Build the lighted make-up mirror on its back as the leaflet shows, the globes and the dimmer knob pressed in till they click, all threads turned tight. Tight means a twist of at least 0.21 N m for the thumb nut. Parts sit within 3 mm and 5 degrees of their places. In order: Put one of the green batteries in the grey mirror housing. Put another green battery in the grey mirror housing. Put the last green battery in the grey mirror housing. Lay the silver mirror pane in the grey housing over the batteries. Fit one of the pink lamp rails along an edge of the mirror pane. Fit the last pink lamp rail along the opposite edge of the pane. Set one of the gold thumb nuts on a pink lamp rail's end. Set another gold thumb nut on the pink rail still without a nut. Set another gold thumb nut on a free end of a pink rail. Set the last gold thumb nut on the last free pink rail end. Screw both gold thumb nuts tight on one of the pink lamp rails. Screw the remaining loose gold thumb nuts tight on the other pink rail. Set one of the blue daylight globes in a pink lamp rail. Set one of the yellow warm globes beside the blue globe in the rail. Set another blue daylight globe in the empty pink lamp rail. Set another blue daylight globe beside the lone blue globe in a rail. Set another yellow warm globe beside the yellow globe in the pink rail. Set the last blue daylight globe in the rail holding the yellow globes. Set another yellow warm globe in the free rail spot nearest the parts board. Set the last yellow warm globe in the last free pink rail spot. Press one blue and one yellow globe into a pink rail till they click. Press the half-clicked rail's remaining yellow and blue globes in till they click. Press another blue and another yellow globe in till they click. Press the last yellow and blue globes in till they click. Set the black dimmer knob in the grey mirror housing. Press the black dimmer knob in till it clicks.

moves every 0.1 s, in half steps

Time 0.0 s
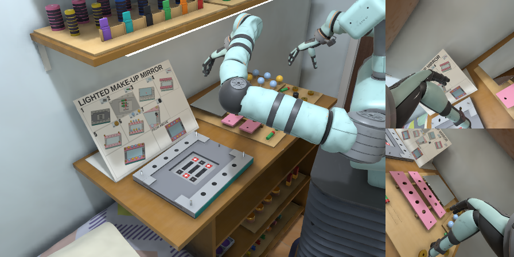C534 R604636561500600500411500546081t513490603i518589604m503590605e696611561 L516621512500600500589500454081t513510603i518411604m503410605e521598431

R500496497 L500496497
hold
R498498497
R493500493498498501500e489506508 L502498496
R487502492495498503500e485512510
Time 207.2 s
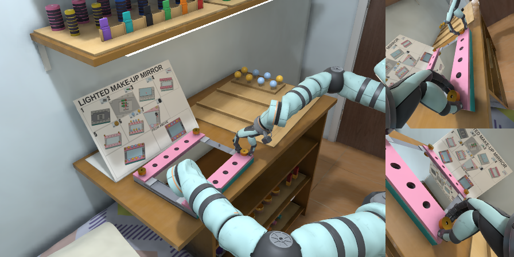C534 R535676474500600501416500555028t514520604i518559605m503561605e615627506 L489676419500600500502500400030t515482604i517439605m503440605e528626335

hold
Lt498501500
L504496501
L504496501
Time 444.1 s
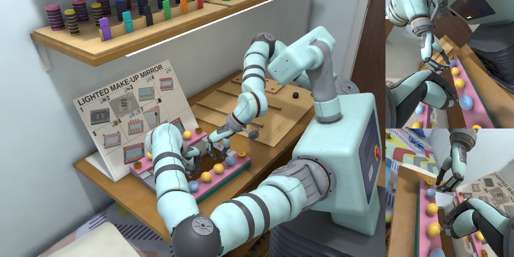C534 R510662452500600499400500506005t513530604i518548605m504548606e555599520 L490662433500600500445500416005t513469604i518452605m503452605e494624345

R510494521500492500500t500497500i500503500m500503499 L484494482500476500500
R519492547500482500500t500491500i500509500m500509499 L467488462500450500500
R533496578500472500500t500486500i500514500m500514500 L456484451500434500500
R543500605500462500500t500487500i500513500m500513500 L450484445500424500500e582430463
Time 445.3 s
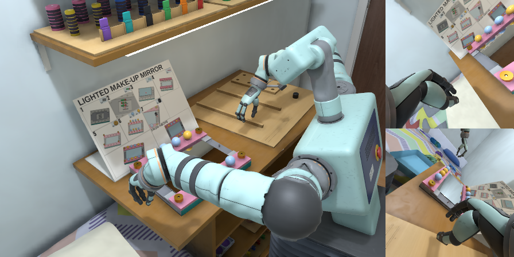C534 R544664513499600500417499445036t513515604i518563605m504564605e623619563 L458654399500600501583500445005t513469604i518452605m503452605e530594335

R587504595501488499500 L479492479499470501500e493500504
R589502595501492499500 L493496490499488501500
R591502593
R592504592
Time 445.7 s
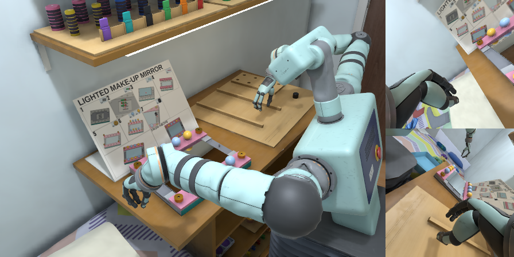C534 R564666534499600500419499441036t513515604i518563605m504564605e651614552 L456653397499600500588501453005t513469604i518452605m503452605e530594336

R594504590499504499500
R595502592499506499500e558492448
R595504592501510499500e547498456
R592504592501516499500e535500462
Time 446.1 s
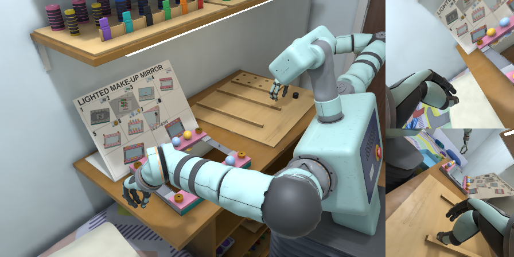C534 R584667555499600500416499446036t513515604i518563605m504564605e666611539 L456653397499600500588501453005t513469604i518452605m503452605e530594336

R592504592500522497500e530510470
R591504593500524497500e527526482
R585504593501526499500e520530491
R578506586501528499500e513526499 L501498499
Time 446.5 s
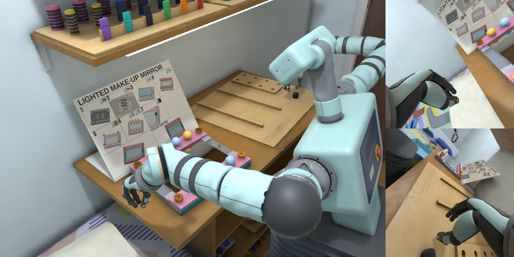C534 R601668573499600499408499460036t513515604i518563605m504564605e672615534 L456653397499600500588501453005t513469604i518452605m503452605e530594336

R555514561501522499500e506516500
R531518534501512499500e497508506
R513512516
R504502504501502499500
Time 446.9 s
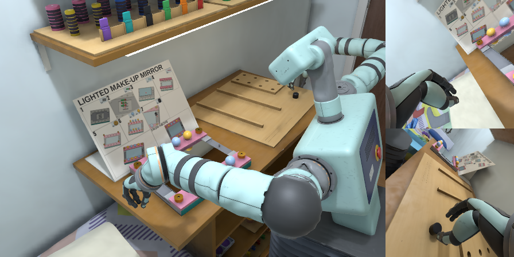C534 R609672582499600500405499470036t513515604i518563605m504564605e673618534 L456654397499600500588500453005t513469604i518452605m503452605e530594336

hold
hold
hold
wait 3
R500496497
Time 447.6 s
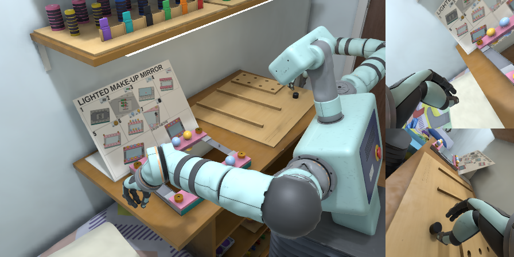C534 R609672582500600500404500471036t513515604i518563605m504564605e673618534 L456653397499600500588501453005t513469604i518452605m503452605e530594336

R499496496 L501496496
hold
L500498497
hold
hold
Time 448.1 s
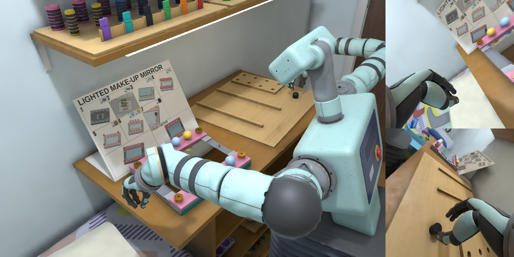C534 R609672582500600500404500471036t513515604i518563605m504564605e673618534 L456653397499600500588501453005t513469604i518452605m503452605e530594336

R503516497
R501534496
R501536496
R501532499
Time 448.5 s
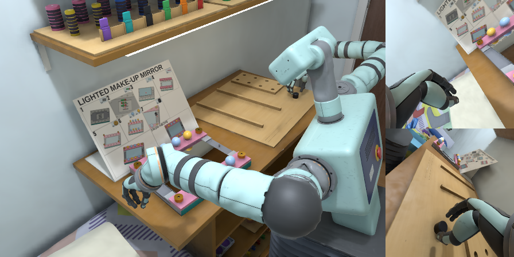C534 R609678582500600500404500471036t513515604i518563605m504564605e673618535 L456653397499600500588501453005t513469604i518452605m503452605e530594336

R501518499
hold
hold
hold
Rt500506500i500494500m500495500
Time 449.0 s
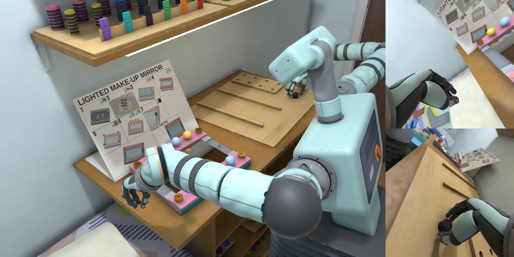C534 R609681582500600500404500471036t513515604i518563605m504564605e673619535 L456653397499600500588501453005t513469604i518452605m503452605e530594336

Rt500511500i500489500m500489500
Rt500503500i500498500m500499500
Rt501508499i500495499m500498500
Rt500501500m500499500
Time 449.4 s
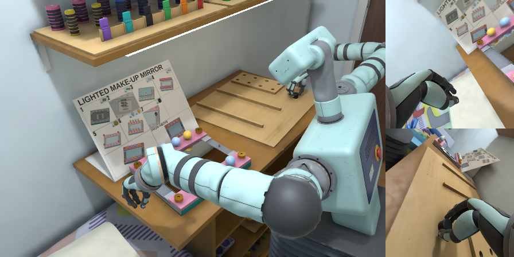C534 R609681582500600500404500471024t513521604i518557605m503559605e673619535 L456653397499600500588501453005t513469604i518452605m503452605e530594336

Rt501507499i500492499m500495500
Rt501511497i499490498m500494499
Rt501513496
Rt501514496i499491497m500495498
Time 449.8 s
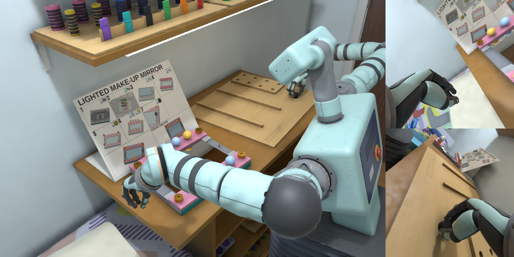C534 R609681582500600500404500471019t513523604i518554605m503556605e673619535 L456653397499600500588501453005t513469604i518452605m503452605e530594336

R501492499t501511497i500492498m500496499
R500478497
R500462497
R486458483499496499500
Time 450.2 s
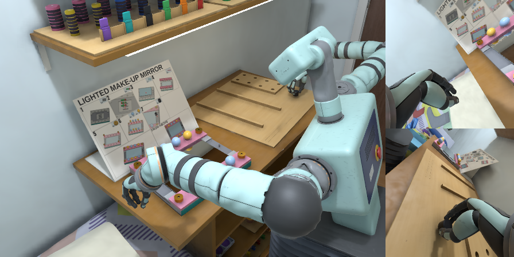C534 R609677581500600500404500471019t513523604i518554605m503556606e673618534 L456653397499600500588501453005t513469604i518452605m503452605e530594336

R456464456499490499500
R429474432500482500500
R414484417500478500500t501512497
R406494410500480500500t501513496i499491497m501495498e477502531
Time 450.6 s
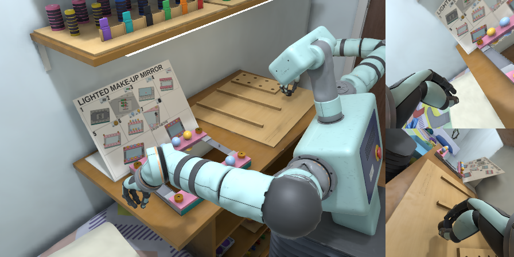C534 R595671568501600500409501459019t513523604i518554605m503556606e671616536 L456653397499600500588501453005t513469604i518452605m503452605e530594336

R404496407499484501500t501515496i499490497
R404494407500486503500i499489497
R404496407499490501500
R404496407499492501500t501516495
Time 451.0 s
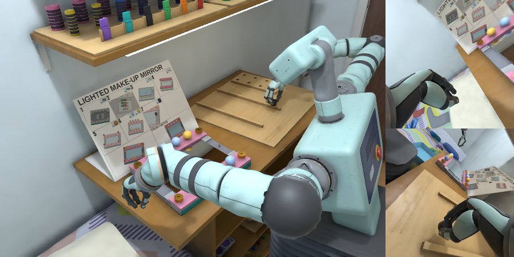C534 R576671550501600501413501451019t513523604i518554605m504556605e662615545 L456653397499600500588501453005t513469604i518452605m503452605e530594336

R404496407
R405496406
R405496406497502503500
R402494406499506504500e371506550
